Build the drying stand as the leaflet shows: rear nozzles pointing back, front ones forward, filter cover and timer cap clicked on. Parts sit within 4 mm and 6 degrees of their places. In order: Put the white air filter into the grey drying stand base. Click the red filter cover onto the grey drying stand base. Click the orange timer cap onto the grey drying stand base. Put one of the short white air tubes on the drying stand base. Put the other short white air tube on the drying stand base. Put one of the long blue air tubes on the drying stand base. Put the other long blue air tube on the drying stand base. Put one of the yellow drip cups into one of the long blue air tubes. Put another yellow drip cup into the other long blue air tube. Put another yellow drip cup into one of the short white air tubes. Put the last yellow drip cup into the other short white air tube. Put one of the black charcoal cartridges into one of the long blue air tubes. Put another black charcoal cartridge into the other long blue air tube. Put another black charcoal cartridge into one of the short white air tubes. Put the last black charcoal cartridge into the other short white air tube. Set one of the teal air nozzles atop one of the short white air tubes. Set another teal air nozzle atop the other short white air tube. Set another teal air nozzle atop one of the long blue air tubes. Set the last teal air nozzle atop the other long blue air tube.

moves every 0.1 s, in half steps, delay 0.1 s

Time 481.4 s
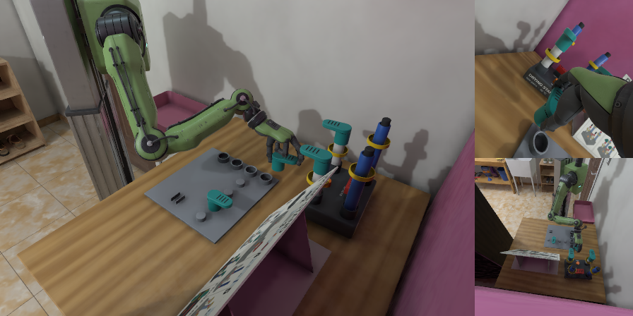C537 R539641433520595478586472458078t515500625i524592626m506594625r490543556e442623425

R514488490498504499500
R528470480498508499500
R547448467498512499500
R556434459498514499500
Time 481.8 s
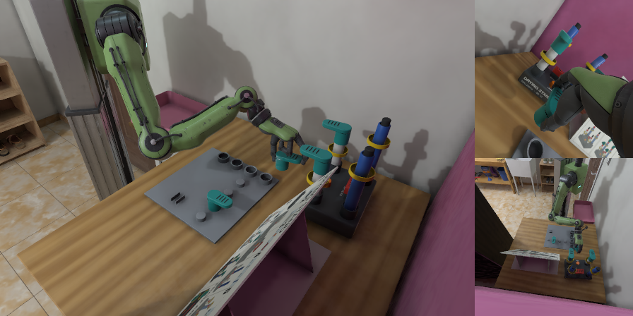C537 R543637431520595477585472455078t515499625i524592626m506594625r490543556e445622426

R562422453499514497500
R561414451498514499500
R558410452500512500500
R555408455502510501500
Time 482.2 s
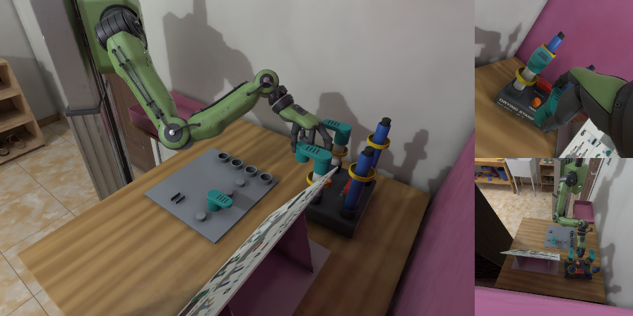C537 R555621421517595474580471447078t515500625i524592626m506594625r490543556e460615429

R556408457503506503500
R556408457505502504500
R556410457503496503500
R554414457501492503500
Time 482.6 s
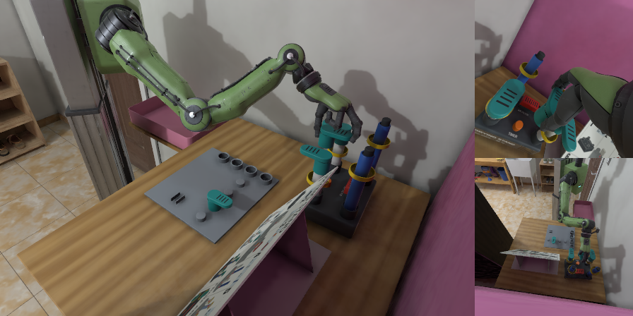C537 R567602413514596477579475443078t515500625i524592626m506594625r490543556e476602434

R549420453501490503500
R545428447500490500500
R537436439499490497500
R528446429497494495500
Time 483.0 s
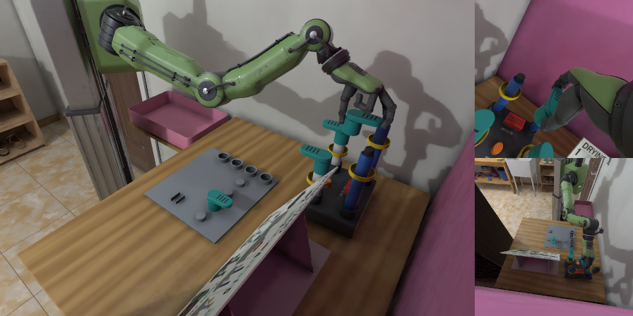C537 R577586403514597479583477449078t515500625i524592626m506594625r490543556e487584437

R515460423
R506478424500500494500
R501496439499504496500
R497512457
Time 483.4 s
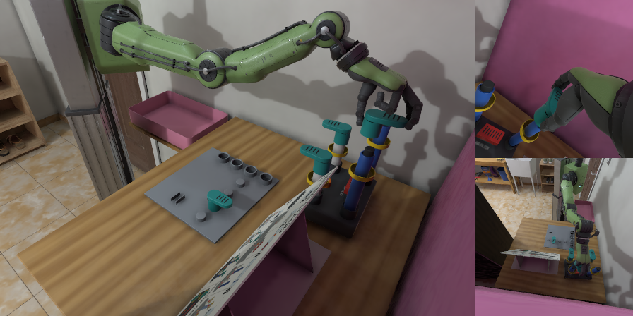C537 R581579387517596480583475450078t515500625i524592626m506594625r490543556e490569435

R497518476498504499500
R499518489
hold
hold
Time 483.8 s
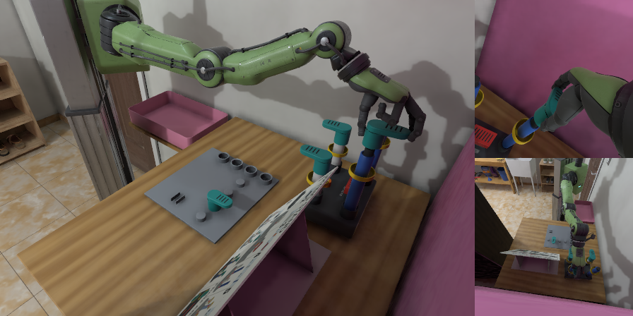C537 R580583383517596479582474448078t515500625i524592626m506594625r490543556e489567433

R499500502
hold
hold
Rt501520500
R499504502
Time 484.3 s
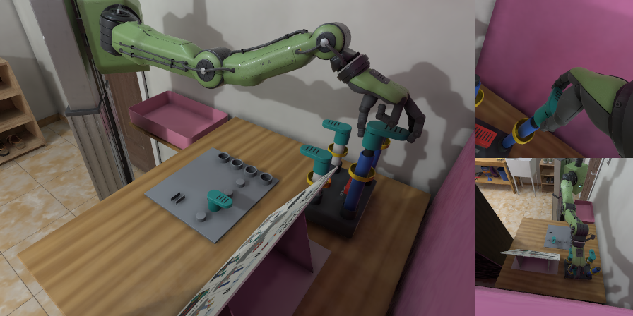C537 R580583383517596479582474448078t515499625i524592626m506594625r490543556e489568433

R499512502498502499500
R499522502
R499526502497502501500
R499524502
